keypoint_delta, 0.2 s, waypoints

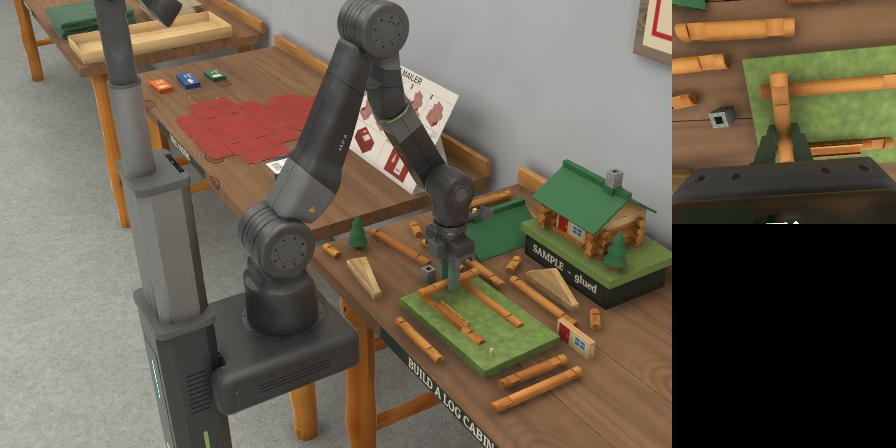R 197 978 1426, 0 100 0, 51 0 -86, 19. Base. Camera 1036, -2 50 87, 100 4 0

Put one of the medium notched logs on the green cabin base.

R500501501510500483491501516 B500500500
